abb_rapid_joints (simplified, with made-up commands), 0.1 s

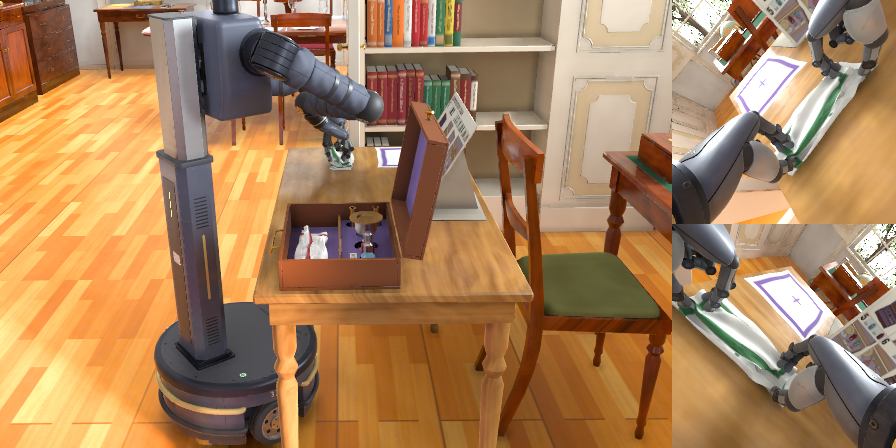R joints 59 8 -98 99 25 -101 116, 443 35 32, -1 1 -100, 92 -38 -1, 30, tips 15 25 124, 24 69 125, 7 70 125, -10 40 66, -21 39 59. L joints 37 44 -52 91 69 -54 -25, 538 180 30, 0 0 -100, -56 83 0, 13, tips 15 -33 124, 25 -60 127, 6 -62 125, -10 -41 62, -21 -40 55. Torso joints 701. Base. Camera -873 -1816 742, 53 75 -39, 81 -58 -2
T_ROB_R: MoveAbsJ [59.3,7.5,-97.8,98.7,25.4,-100.7,116.2], v10, fine, tool0;
T_ROB_R: g_MoveTo 30.0;
T_ROB_R: Set_thumb [15.4,24.5,124.5];
T_ROB_R: Set_index [23.7,69.3,125.1];
T_ROB_R: Set_middle [6.7,69.7,125.0];
T_ROB_R: Set_ring [-9.7,40.1,66.2];
T_ROB_R: Set_little [-21.4,39.1,59.4];
T_ROB_L: MoveAbsJ [37.2,43.6,-51.5,91.4,69.5,-53.5,-25.3], v10, fine, tool0;
T_ROB_L: g_MoveTo 13.0;
T_ROB_L: Set_thumb [15.2,-33.0,124.3];
T_ROB_L: Set_index [24.7,-59.6,127.2];
T_ROB_L: Set_middle [6.3,-62.3,125.3];
T_ROB_L: Set_ring [-10.0,-40.8,61.6];
T_ROB_L: Set_little [-21.4,-39.9,54.8];
Set_torso [701.1];
Set_base [0.0,0.0,0.0];

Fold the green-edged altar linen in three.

T_ROB_R: g_MoveTo 30.4;
T_ROB_R: Set_thumb [15.4,24.7,124.5];
T_ROB_R: Set_index [23.8,68.8,125.4];
T_ROB_R: Set_middle [6.5,70.4,125.8];
T_ROB_R: Set_ring [-9.7,40.1,65.6];
T_ROB_R: Set_little [-21.3,39.2,59.3];
T_ROB_L: MoveAbsJ [37.2,43.9,-51.4,91.8,69.5,-53.7,-25.1], v20, fine, tool0;
T_ROB_L: g_MoveTo 36.6;
T_ROB_L: Set_thumb [15.1,-21.3,124.1];
T_ROB_L: Set_index [24.3,-72.2,125.3];
T_ROB_L: Set_middle [6.2,-72.9,125.2];
T_ROB_L: Set_ring [-10.0,-40.9,63.0];
T_ROB_L: Set_little [-20.9,-38.9,58.6];
